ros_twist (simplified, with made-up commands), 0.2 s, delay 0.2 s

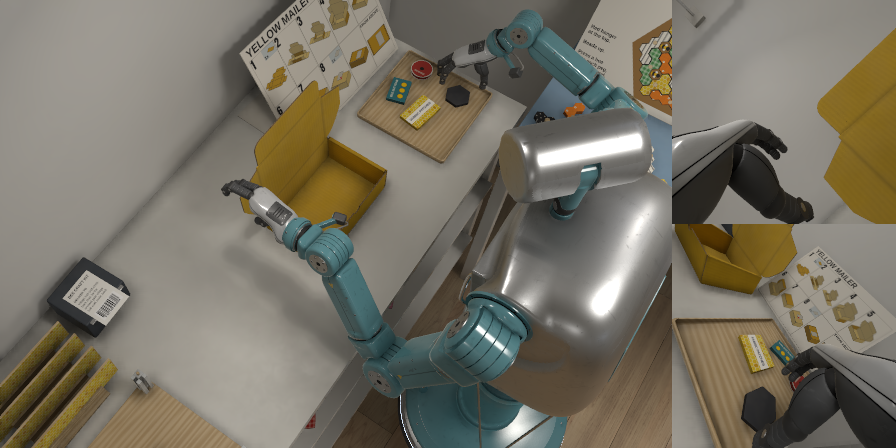R 450 -445 872, 0 0 -100, 92 39 0, 82, tips 15 -2 124, 21 95 126, 4 95 126. L 596 202 1049, 71 0 -71, -71 0 -71, 73, tips 15 -3 124, 21 -91 126, 4 -91 125. Base. Camera 42 718 2365, 26 -39 -88, -82 -57 1

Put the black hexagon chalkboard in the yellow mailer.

right_twist: {linear: {x: 0.001, y: -0.003, z: -0.109}, angular: {x: 0.00, y: 0.00, z: 0.00}}
right_gripper: {position: 0.082}
right_thumb: {thumb_x: 0.000, thumb_y: 0.000, thumb_z: 0.000}
right_index: {index_x: 0.000, index_y: 0.000, index_z: 0.000}
right_middle: {middle_x: 0.000, middle_y: 0.000, middle_z: 0.000}
left_twist: {linear: {x: 0.000, y: 0.000, z: 0.000}, angular: {x: 0.00, y: 0.00, z: 0.00}}
left_gripper: {position: 0.073}
left_thumb: {thumb_x: 0.000, thumb_y: 0.000, thumb_z: 0.000}
left_index: {index_x: 0.000, index_y: 0.000, index_z: 0.000}
left_middle: {middle_x: 0.000, middle_y: 0.000, middle_z: 0.000}
cmd_vel: {linear: {x: 0.000, y: 0.000}, angular: {z: 0.00}}
